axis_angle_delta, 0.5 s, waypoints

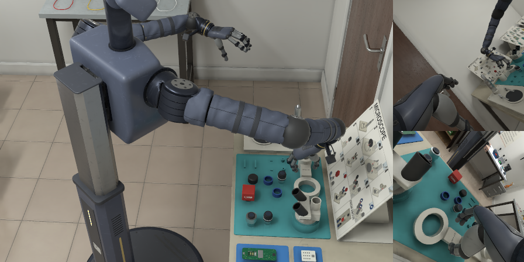R 494 -385 853, 27 2 -96, -66 73 -17, 49, tips 15 15 124, 24 79 125, 6 79 125, -10 40 66, -21 39 60. L 629 109 1031, 22 -61 -76, -19 74 -65, 96, tips 15 12 123, 21 -106 124, 4 -106 125, -13 -107 122, -28 -104 102. Base. Camera -678 -1184 2255, 48 57 -66, 75 -66 -3

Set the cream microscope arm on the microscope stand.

right position: 1.2 0.4 -4.6; rotation: -0.58 -0.53 -0.62 0.1; gripper: 4.9; thumb: 0.0 0.0 0.0; index: 0.0 0.0 0.0; middle: 0.0 -0.1 0.0; ring: 0.0 0.0 -0.1; little: 0.1 0.0 -0.1
left position: 0.0 0.0 0.0
base: 0.0 0.0 0.0
